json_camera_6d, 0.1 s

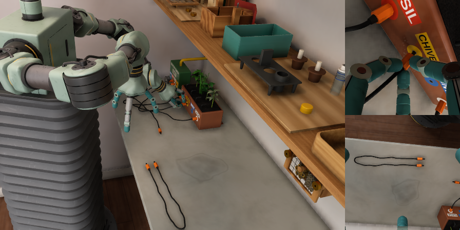R -132 -4 1094, -7 83 56, 12 -55 83, 142, tips 0 -82 147, 71 41 147, -71 41 147. L 42 -61 1737, 63 50 59, 71 -67 -20, 10, tips 0 19 146, 9 -3 144, -9 -4 144. Base. Camera 1765, 7 -83 -56
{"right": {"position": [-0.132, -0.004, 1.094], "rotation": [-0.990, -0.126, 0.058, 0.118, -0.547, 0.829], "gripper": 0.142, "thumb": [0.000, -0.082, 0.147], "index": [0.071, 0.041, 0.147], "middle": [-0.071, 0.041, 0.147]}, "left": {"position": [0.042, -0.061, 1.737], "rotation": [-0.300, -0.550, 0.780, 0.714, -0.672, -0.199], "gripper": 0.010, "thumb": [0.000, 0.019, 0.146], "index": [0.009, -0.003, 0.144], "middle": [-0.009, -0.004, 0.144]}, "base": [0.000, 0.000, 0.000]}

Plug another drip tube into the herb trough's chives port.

{"right": {"position": [-0.131, -0.004, 1.094], "rotation": [-0.990, -0.126, 0.058, 0.118, -0.547, 0.828], "gripper": 0.142, "thumb": [0.000, -0.082, 0.147], "index": [0.071, 0.041, 0.147], "middle": [-0.071, 0.041, 0.147]}, "left": {"position": [0.054, -0.067, 1.738], "rotation": [-0.300, -0.545, 0.783, 0.697, -0.686, -0.210], "gripper": 0.000, "thumb": [0.000, 0.019, 0.146], "index": [-0.003, -0.001, 0.138], "middle": [0.002, -0.001, 0.138]}, "base": [0.000, 0.000, 0.000]}
